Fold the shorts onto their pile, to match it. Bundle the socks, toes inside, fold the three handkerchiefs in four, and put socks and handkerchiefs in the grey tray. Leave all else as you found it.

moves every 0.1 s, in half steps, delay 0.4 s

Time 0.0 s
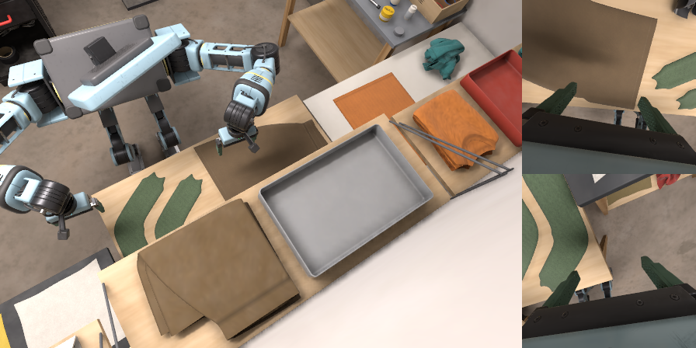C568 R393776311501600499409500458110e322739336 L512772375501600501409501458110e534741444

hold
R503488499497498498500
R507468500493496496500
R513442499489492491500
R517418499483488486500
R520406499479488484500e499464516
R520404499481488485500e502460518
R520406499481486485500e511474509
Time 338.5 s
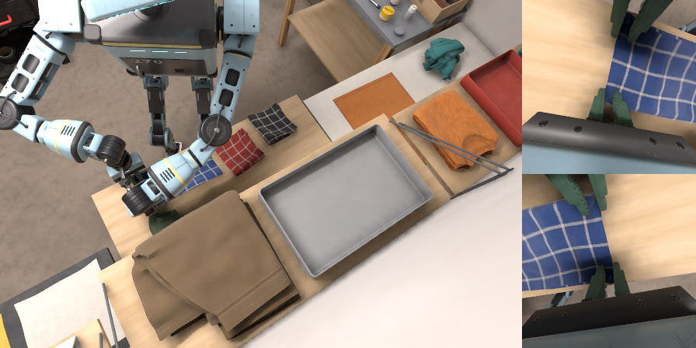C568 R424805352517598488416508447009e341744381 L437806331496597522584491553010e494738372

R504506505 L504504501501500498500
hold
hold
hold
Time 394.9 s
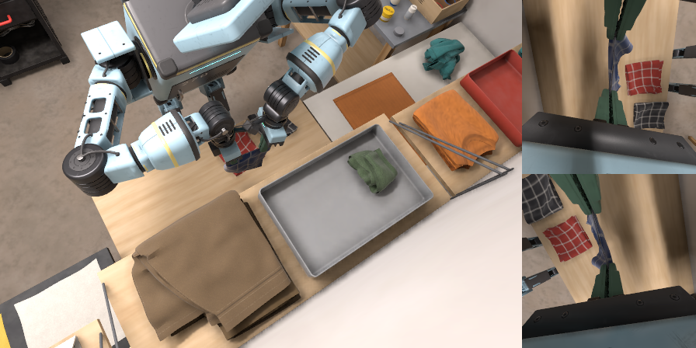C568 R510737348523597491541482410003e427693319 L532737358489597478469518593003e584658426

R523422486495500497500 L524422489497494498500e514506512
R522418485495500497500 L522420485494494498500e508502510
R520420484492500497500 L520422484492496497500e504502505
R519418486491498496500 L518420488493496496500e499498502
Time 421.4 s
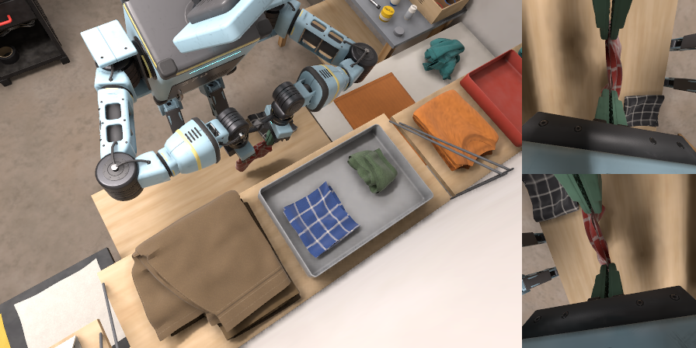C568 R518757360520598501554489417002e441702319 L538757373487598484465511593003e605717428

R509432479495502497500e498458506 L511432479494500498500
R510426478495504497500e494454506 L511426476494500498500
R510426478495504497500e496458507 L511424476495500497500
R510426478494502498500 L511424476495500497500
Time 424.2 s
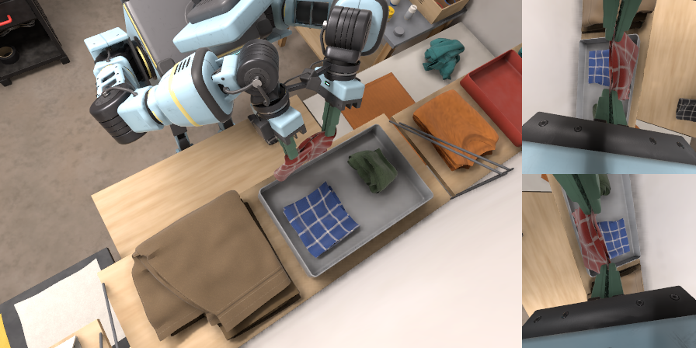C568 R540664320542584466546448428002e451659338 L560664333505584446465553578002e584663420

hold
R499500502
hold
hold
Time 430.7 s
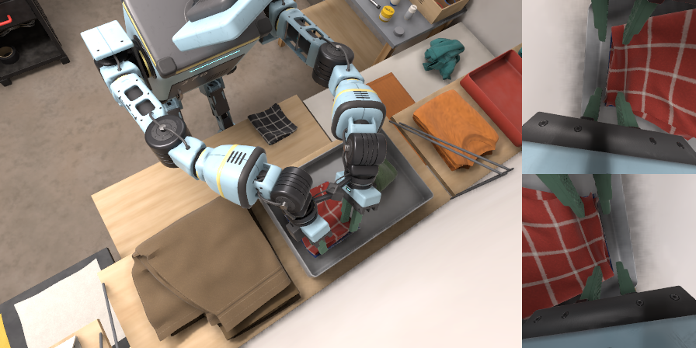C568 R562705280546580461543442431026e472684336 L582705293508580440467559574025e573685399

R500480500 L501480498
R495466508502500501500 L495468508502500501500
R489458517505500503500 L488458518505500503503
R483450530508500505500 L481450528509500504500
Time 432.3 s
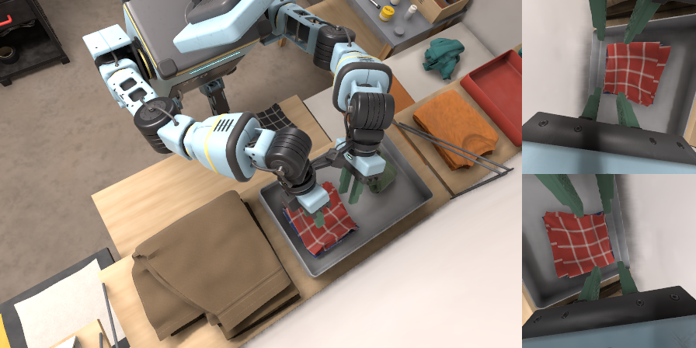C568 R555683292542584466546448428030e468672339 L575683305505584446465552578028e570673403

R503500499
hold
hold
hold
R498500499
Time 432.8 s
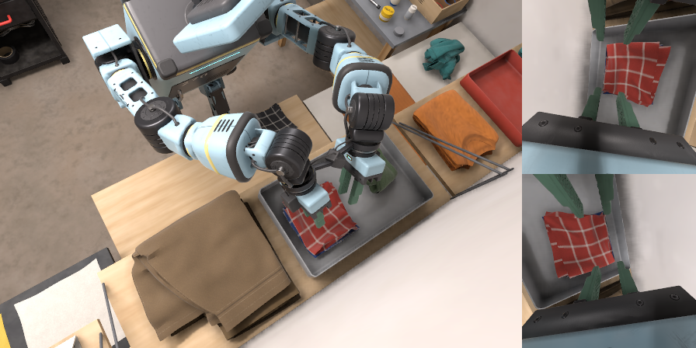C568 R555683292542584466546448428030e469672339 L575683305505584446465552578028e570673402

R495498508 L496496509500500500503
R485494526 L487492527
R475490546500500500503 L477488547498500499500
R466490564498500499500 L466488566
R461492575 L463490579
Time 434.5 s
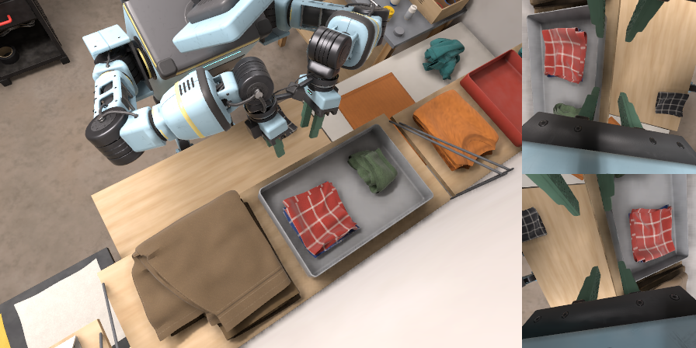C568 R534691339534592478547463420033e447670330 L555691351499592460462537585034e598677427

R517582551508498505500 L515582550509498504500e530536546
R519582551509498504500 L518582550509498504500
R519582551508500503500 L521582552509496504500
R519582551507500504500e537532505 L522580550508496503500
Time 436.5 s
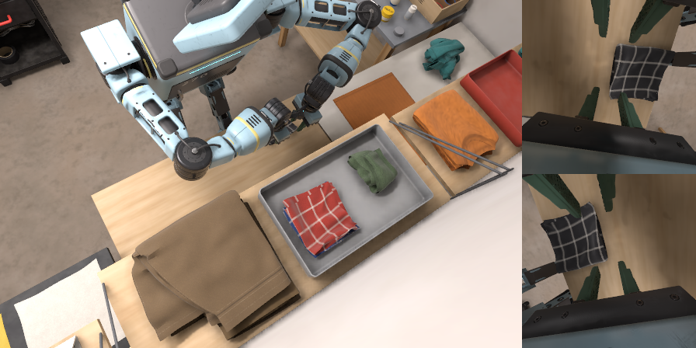C568 R548783393512598512553504415033e481718339 L568783406483598494452498588034e615719476

hold
hold
R500500500 L500500500
L500500500500500500503
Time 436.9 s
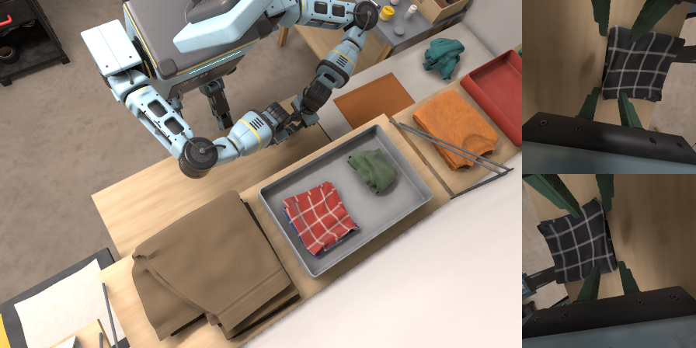C568 R548795399510598516553509416033e484725343 L568795412481598497451493587034e614722479

R501516498 L502516501
R504538498 L504538501
R506544499 L503544499
R503538499 L500538500498500499500
R500530500498500499500 L502530501
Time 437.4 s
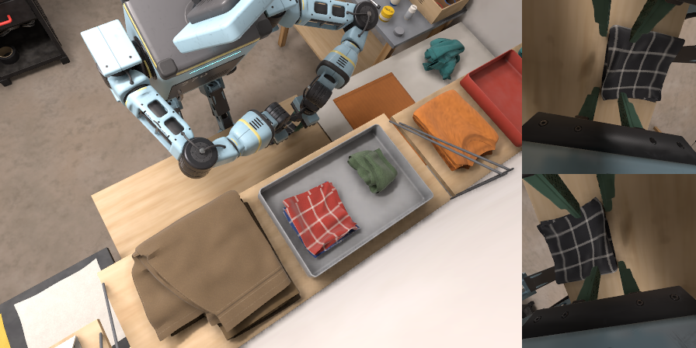C568 R548795399510598516553508416033e484725343 L568795412481598498451492587035e614722479

R500520500 L500520500
R500510500 L500510500
R500506500500500500493 L500504500500500500490
R499506502502500501500 L498504503502500501500
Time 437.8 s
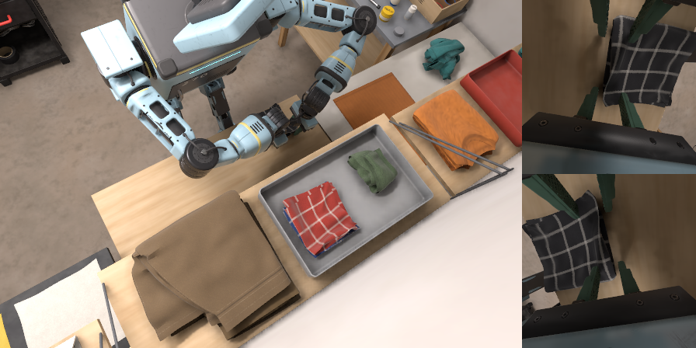C568 R549803399510598516553509416033e484730345 L569804412481598498451492587037e614725478

R495506508505500503490 L495504508505500503490
R492506512507500504500 L493504510505500503500
R491506513507498504491 L495504511505500503490
R490506515 L494504513505500503500
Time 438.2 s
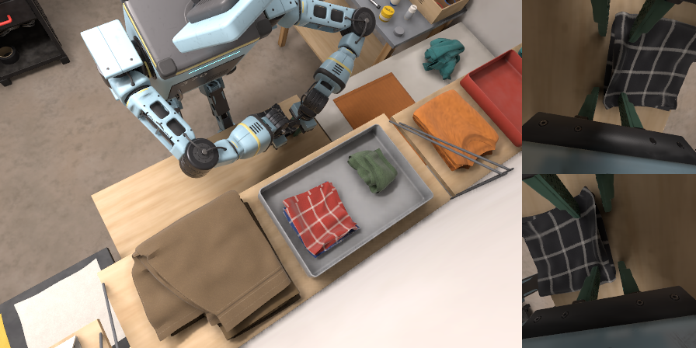C568 R549805399511598515553507415027e484731345 L569806412481598497451493587028e614726478

R491506513503500502495 L497506512503500502495
R492508512502500501495e502500501 L495506511502500501495
R494508506 L496506509
R495508504 L497506508
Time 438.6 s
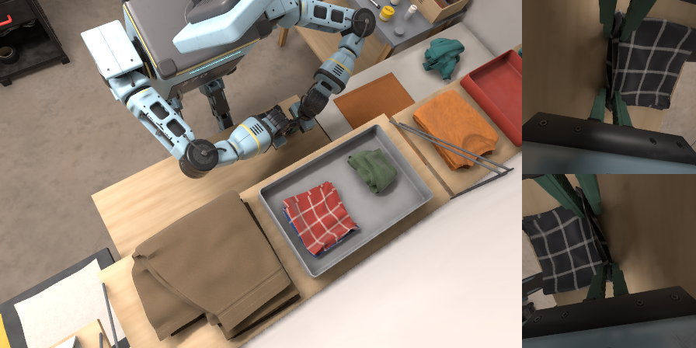C568 R548805399509598518553511416011e484732345 L568806414479598500451489587010e614726477

hold
R497508501502500501490 L499506504501500498490
hold
hold
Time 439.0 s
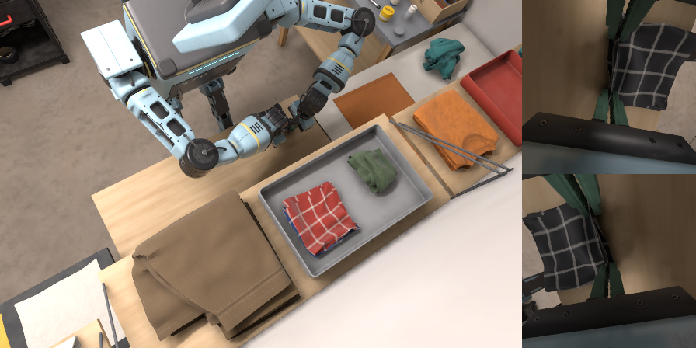C568 R547805402509598519553512416005e484731345 L567806415479598501452488587006e613726478

R498498499496498499500 L501494503498500499500
R499482494492496497500 L500478500494500498500
R501464491490494493500 L502458494491500496500
R500450488490494493500 L500442488490500493500e503472509
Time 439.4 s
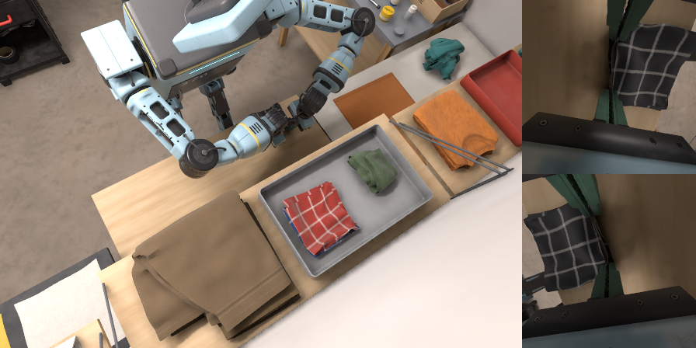C568 R547805402509598520553512416003e484731345 L567806415479598501451489587003e613726478

R498440484492496495500 L498438484492502495500
R498440482495500497500 L498442482495504497500
R497442479497502498500 L497442479497504498500
R495442478495502497500e489454481 L496442476495502497500
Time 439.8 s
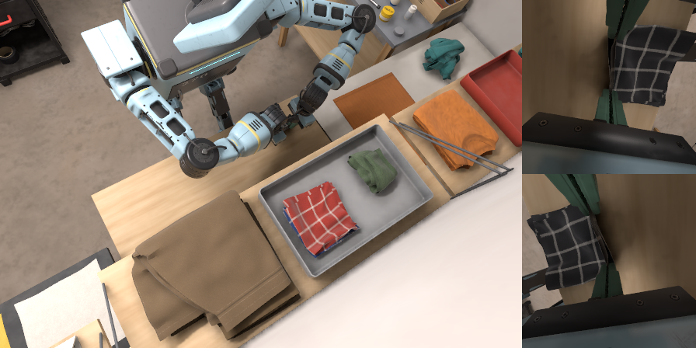C568 R547801401511598516556507417002e484728344 L567801415481598497451493587003e614724481

R492442476494502498500 L495442475494502498500
R492442476494502498500 L495444475494504498500
R493444471495502497500 L494446472495504497500
R493446471495502497500 L493446471497502498500e504478469
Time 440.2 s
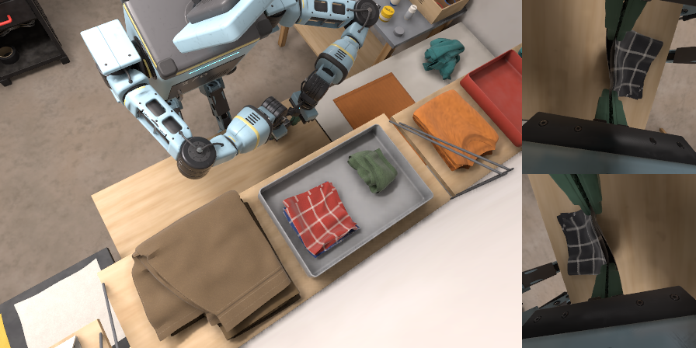C568 R547788397514598511557501418002e482720341 L566788411484598493453499588003e614720480

R492446468497502498500 L492446468495502497500
R490448467497502498500 L491448466495502497500
R489450466495502497500 L491450463495502497500
R490452465494502498500 L491452463494502498500
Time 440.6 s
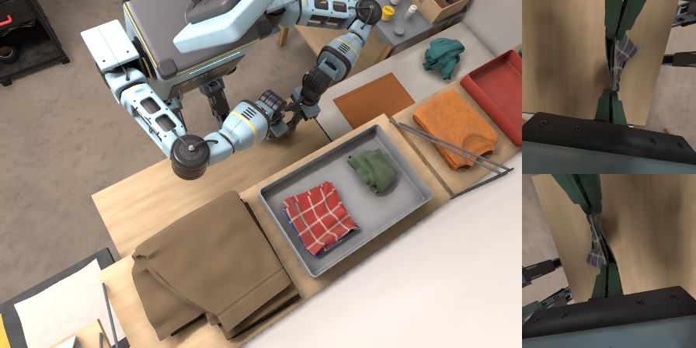C568 R545775392517598507556496417002e479710337 L565775405486598489455504589003e615717476

R491462470496502499500 L493462471496502499500
R493474478497502498500 L494474480498502499500
R497486491 L498488489498502499500
hold
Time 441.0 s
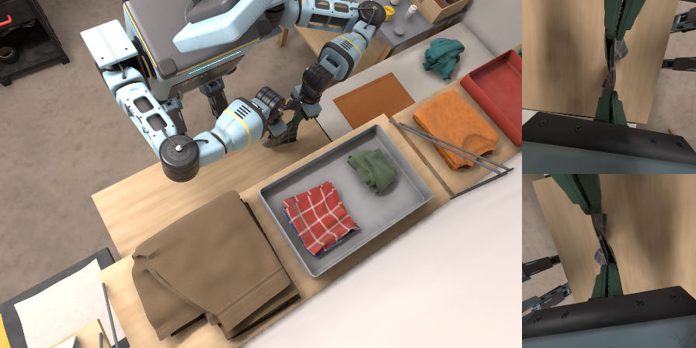C568 R543763385519598503554492416002e474703333 L563763398488598485456508590003e616712467

hold
hold
L500500500
hold
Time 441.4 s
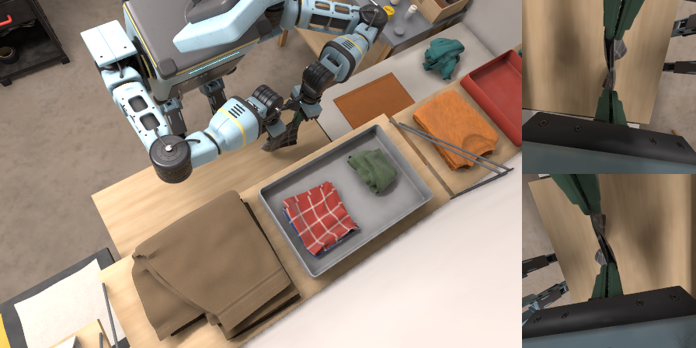C568 R541757380521598501553489416002e470700331 L562757393488598483458510590003e616710462

hold
hold
hold
hold
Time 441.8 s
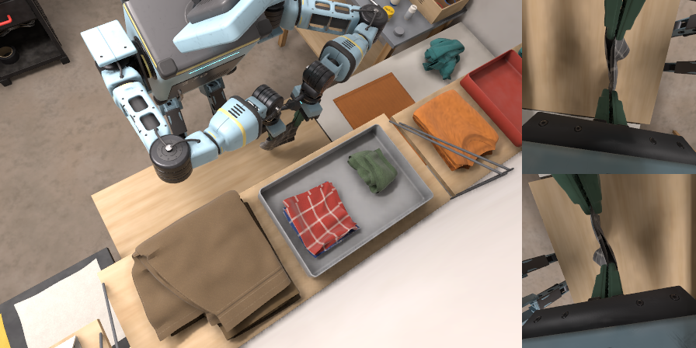C568 R542757380521598500553489416002e470700331 L562757393488598483458511590002e616710462

hold
hold
hold
hold
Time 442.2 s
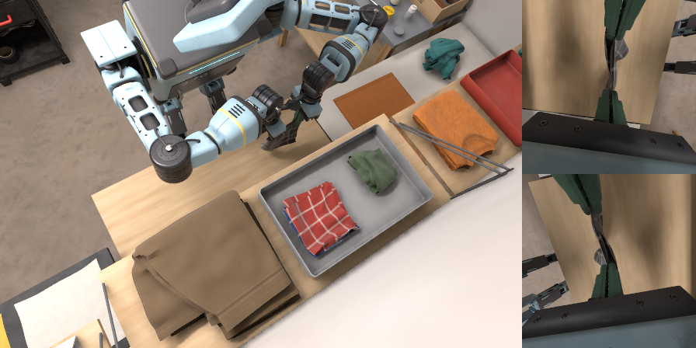C568 R542757380521598501553489416002e470700331 L562757393488598483458511590002e616710462

hold
hold
hold
hold
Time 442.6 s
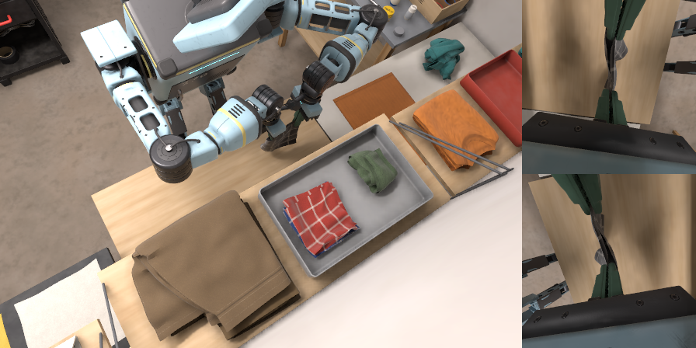C568 R542757380521598501553489416002e470700331 L562757393488598483458511590002e616710462

hold
hold
R497488491 L498486492
R494472480498500499500 L493472481498500499500
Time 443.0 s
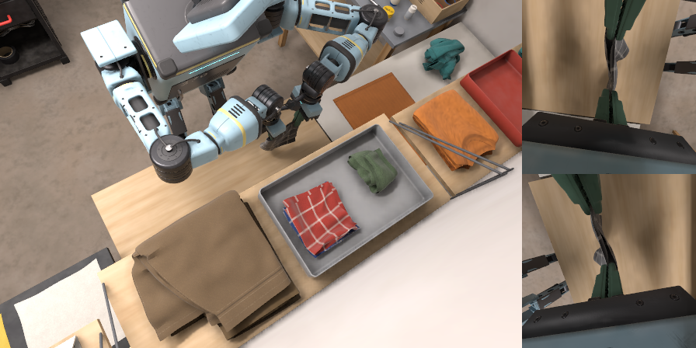C568 R541757380521598501553489416002e470700331 L562757393488598483458511590002e616710462

R489456469497500498500e478466493 L491456470497500498500
R486446462497502498500 L488446463497502498500
R487440461497502498500 L487440461497502498500e492466457
R489440459496502499500 L487438461495500497500e490464457
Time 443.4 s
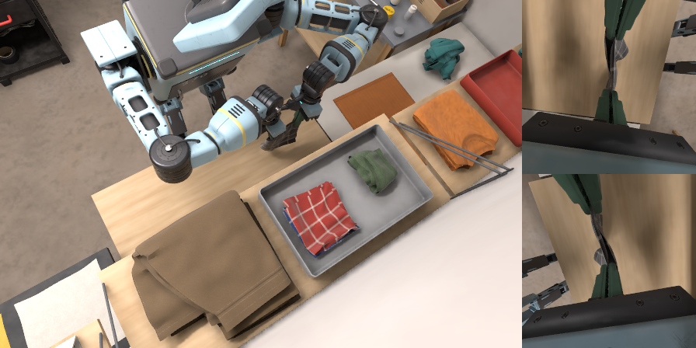C568 R541756379521598501553489416002e470699331 L562756392488598483458511590002e616710462

R487438461494502498500 L487438461494500498500e487468458
R488438463 L489438462496502499500e488468463
R488438463497500498500 L491438463497502498500
R490436465495500497500 L490436465495502497500
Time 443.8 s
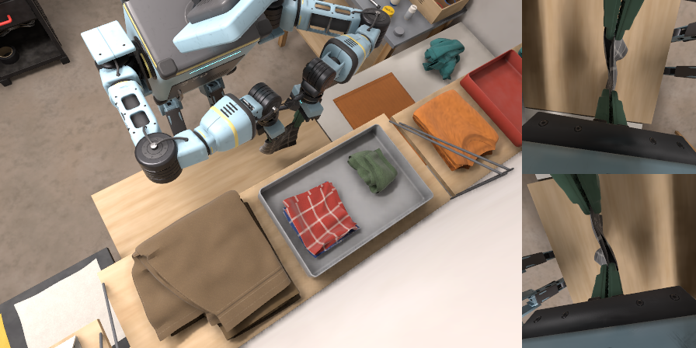C568 R539745372522597498552486416002e464692328 L559745384490598481459513590003e614704453

R490436465495502497500 L490438465494502498500
R490436465494502498500 L490436465494502498500
R489436466494502498500 L490436465495500497500
R489436469495502497500 L490436467495500497500
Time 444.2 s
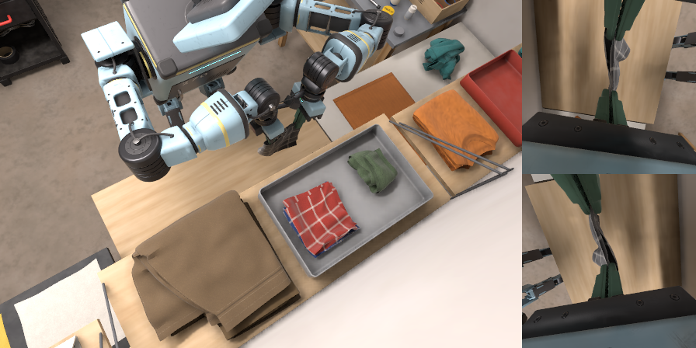C568 R536731363524597495551483416002e457685327 L557730376491597477459517590002e612697444

R490434467495502497500e480470506 L489436469494502498500
R492434468495500497500e480466508 L492432468492502497500
R494432472493500496500 L495432471492500497500
R494432472491502496500 L496432473492500497500
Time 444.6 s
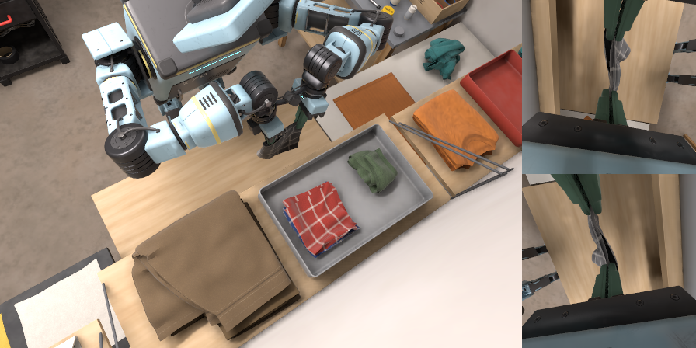C568 R534716356526596491550479416002e452680327 L555716368493596474460521589002e607690436

R495432475491500496500 L495432475491500496500
R494430477492500495500 L495430478490498493500
R495428478492500495500 L494430480492498495500e472452496
R495428478492500495500 L494430480491500496500e471442507
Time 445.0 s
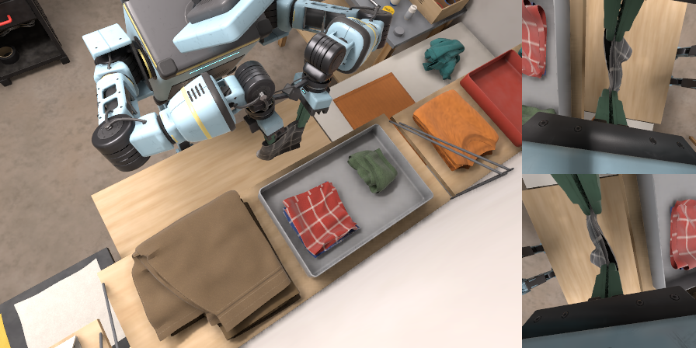C568 R532701349528595487549474417002e448673329 L553701361494595469462526589002e602682431

R495430478491500496500 L498430477491500496500e469448504
R499430476489500495500 L500430474489498495500
R509438465488500492500e501472520 L506438466487498494500
R515444455487500491500 L514444457484498495500
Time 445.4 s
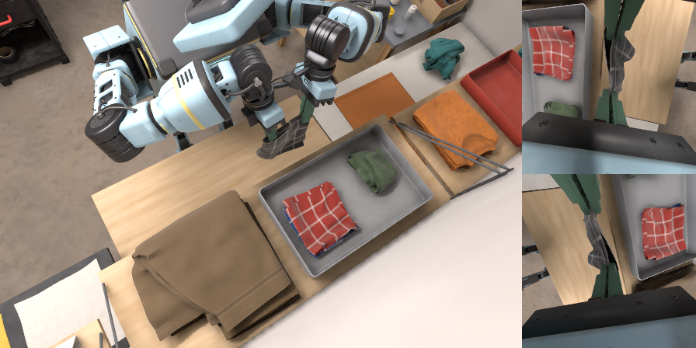C568 R531686344532593481548467419002e447667332 L552686356497593463462533586002e596673428

R522460445487498491500 L521460447484496495500
R530474436488496492500 L528472439487496494500
R532486433489498495500 L530486436489496495500
R532494433489498495500 L531496434489496495500
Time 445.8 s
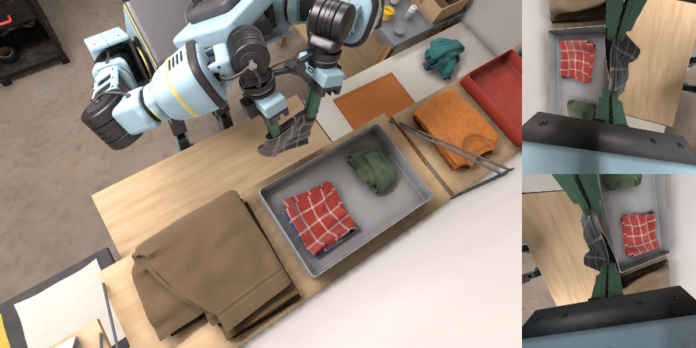C568 R531671338536590474546459422002e447660336 L552670350501590456463541583002e589663427

R532508437492498495500 L532510437
R531522441e517514497 L530522443495500497500
R525526454497500498500 L525526454
R519522472 L519522472
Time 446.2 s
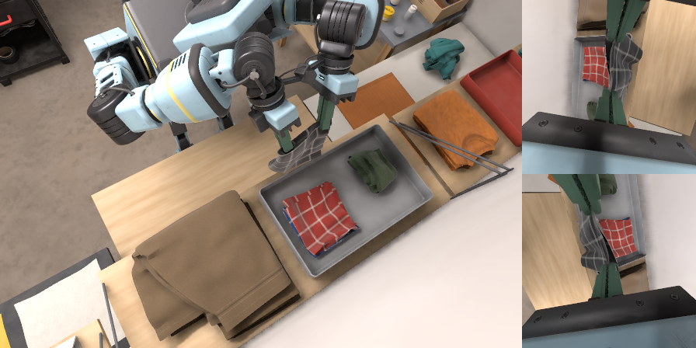C568 R537664324541585467546450426002e450660338 L557664337505585448462550578002e583661422

R508512488 L510512488
R501502498 L502504497
hold
hold
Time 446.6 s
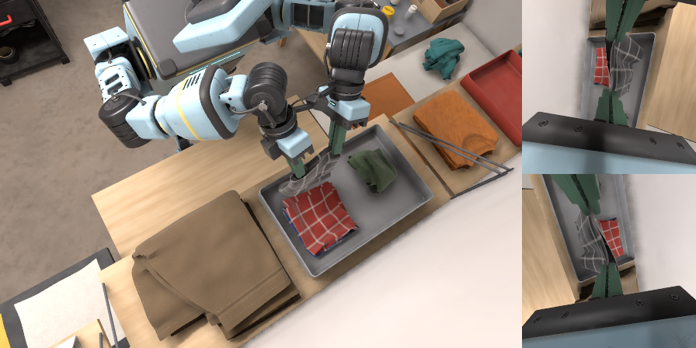C568 R544667312543583464545446429002e454662337 L564667325508583445463554576002e580664417

hold
hold
R500500500
hold
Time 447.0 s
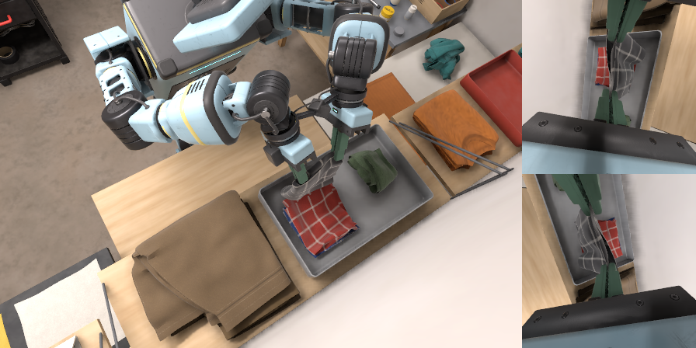C568 R545669310543583464545446429002e455663337 L565669323508583444463554576002e580665416

hold
hold
hold
hold
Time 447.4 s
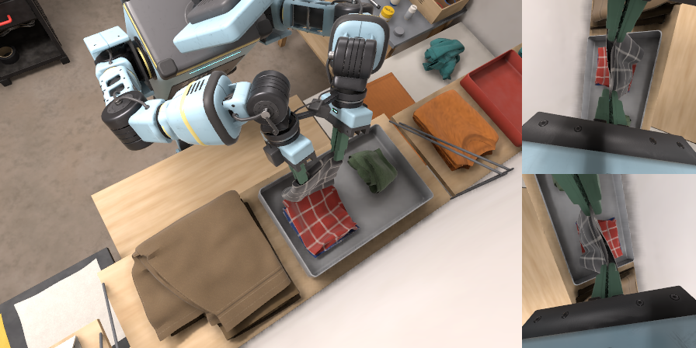C568 R545669310543583464545446429002e455663337 L565669323508583445463554576002e580665416

hold
hold
hold
hold
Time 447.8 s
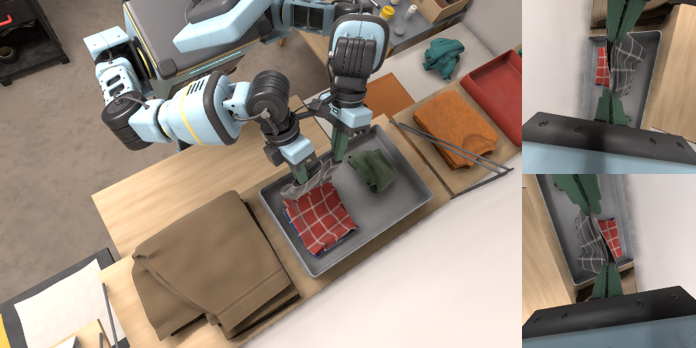C568 R545669310543583464545446429002e455663337 L565669323508583445463554576002e580665416

hold
hold
hold
hold
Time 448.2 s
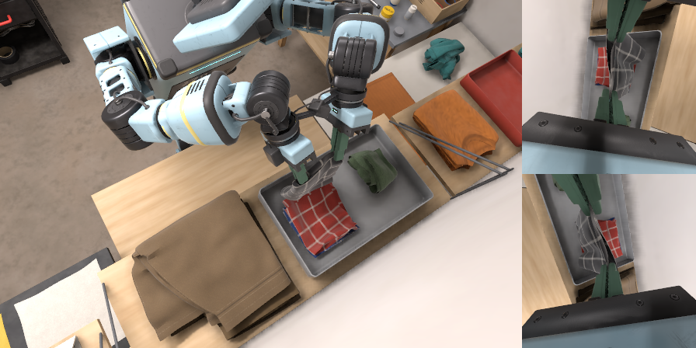C568 R545669310543583464545446429002e455663337 L565669323508583445463554576002e580665416

hold
hold
hold
hold
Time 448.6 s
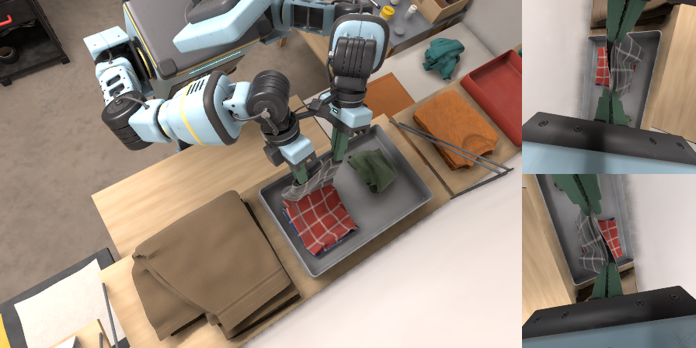C568 R545669310543583464545446429002e455663337 L565669323508583445463554576002e580665416

hold
hold
hold
hold
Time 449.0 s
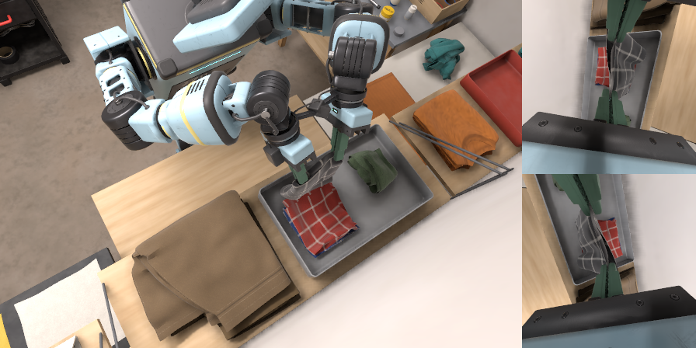C568 R545669310543583464545446429002e455663337 L565669323508583445463554576002e580665416

R500510500 L500508500
R501520498 L501520498
R503530495 L503530495
R505536492 L505536492
R507538486 L507538486
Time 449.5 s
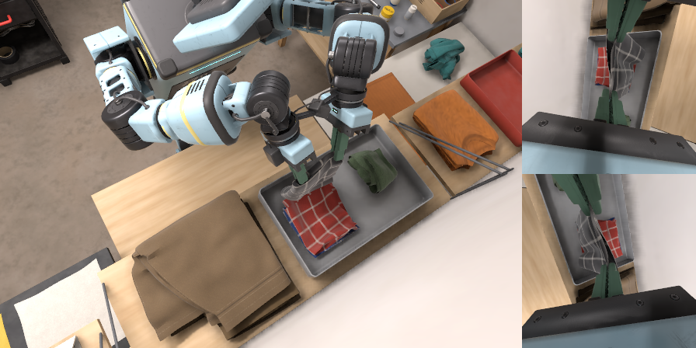C568 R545669310543583464545446429002e455663337 L565669323508583445463554576002e580665416

R509534479 L510532480
R513524473 L514524475
R518516469502500501500 L518516469
R519514467 L519512467502498501500
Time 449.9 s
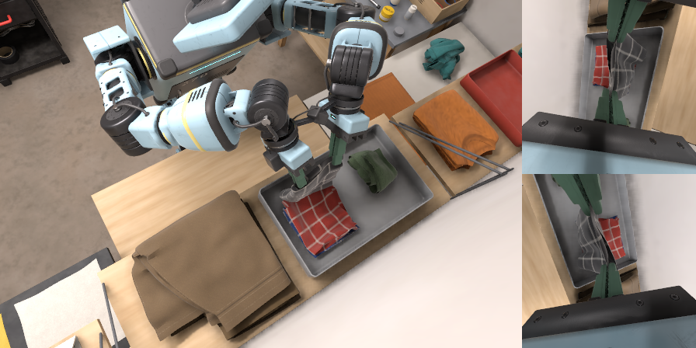C568 R545675310543583464545446429002e454667334 L566675322508583445463554576002e583668416

R519512467502500501500 L519514467
R519514467 L519518467502500501500
R520520470 L520520470
R519522472500500500500 L519520472
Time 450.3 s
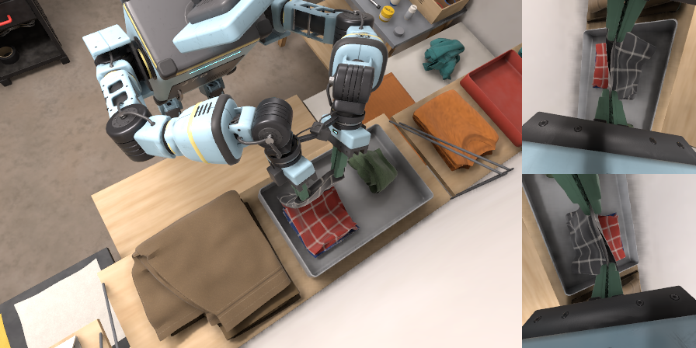C568 R548681304543583465545447429002e457670333 L569680317508583445463554576002e582671413

R519522472502500501500 L519524472502500501500
R518526473 L518526473
R516528475 L515528474
R514528475502500501500 L514530475500500500500
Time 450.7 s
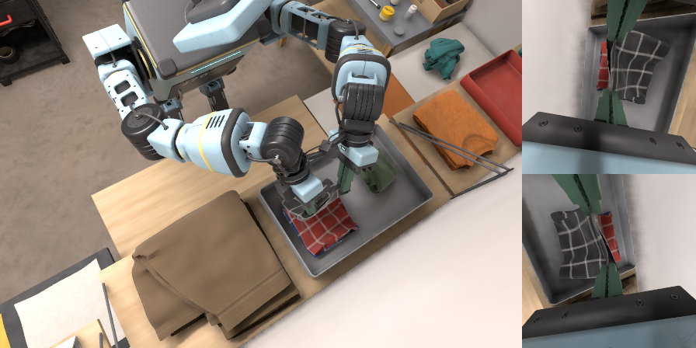C568 R553684297542584466546448428002e463673335 L573684310507584446462552577002e577673408

R514532478 L514532478502500501500
R513534480 L513532480
R509534482 L511536483
R509538487 L507538486
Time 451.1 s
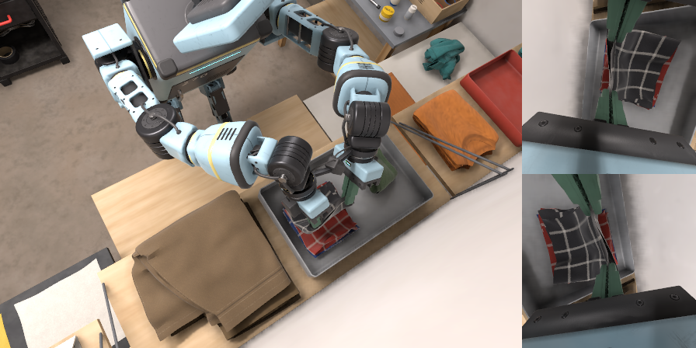C568 R557690291542585467546449427002e469676338 L577690304506585447462551577002e573676403

R508538488 L508536488
R504530493 L505530492
R503520495 L503522495
R501510498e501496498 L501510498
